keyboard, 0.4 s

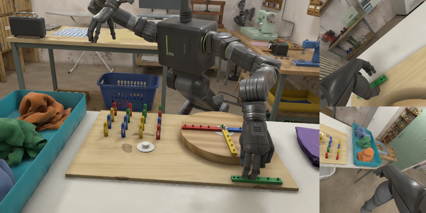R -245 237 1234, 0 100 0, -62 0 -78, 96, tips 15 -12 123, 21 106 124, 4 106 125, -13 107 122, -28 104 102. L 259 455 594, 0 100 0, 5 0 100, 41, tips 15 -19 125, 24 -74 126, 6 -74 126, -10 -40 66, -21 -39 60. Base. Camera 510, 2 42 91, 100 -4 0

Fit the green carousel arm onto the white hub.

L> d1 f1 s1 x1
